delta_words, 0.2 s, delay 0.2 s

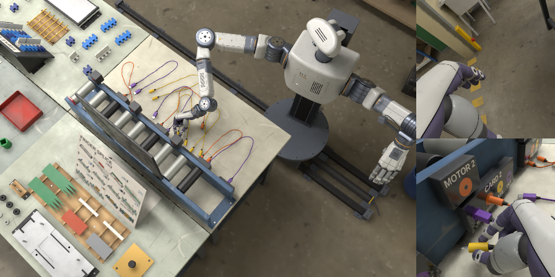R -213 1831 783, -29 71 -64, -91 0 42, 3, tips 16 32 125, 16 57 126, 7 44 64, -10 41 57, -21 41 52. L 603 1463 476, 0 100 0, 52 0 85, 96, tips 15 12 123, 21 -106 124, 4 -106 125, -13 -107 122, -28 -104 102. Base. Camera 1880, -3 93 38, 100 3 0

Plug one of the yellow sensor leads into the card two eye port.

R left 35 up 70 away 40 tipaway 1 cw 10 close 3t500513496i502488496m500501498r500502499l500501499 L right 0 B500500500
